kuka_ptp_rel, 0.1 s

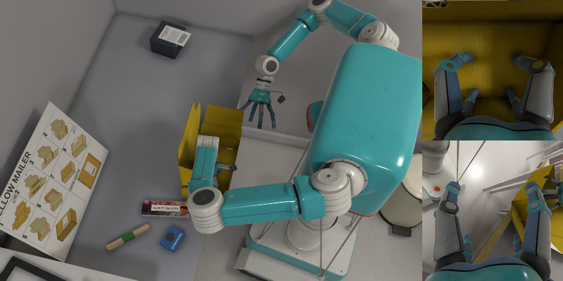R joints 47 54 -78 107 104 -34 11, 334 -99 835, -12 74 -66, 92 33 21, 126, tips 0 -73 123, 73 0 123, 0 72 124, -73 0 123. L joints 69 43 -91 99 74 -66 38, 415 170 815, 0 0 -100, -81 59 0, 87, tips 0 50 123, 50 0 123, 0 -50 123, -50 0 123. Torso joints 493. Base. Camera 145 850 2283, 18 -48 -86, -92 -38 2

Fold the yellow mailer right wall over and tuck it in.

R: PTP_REL {A1 4.80, A2 -1.09, A3 -2.12, A4 2.84, A5 -7.03, A6 -1.83, A7 11.24}
L: GRIP(87.4)
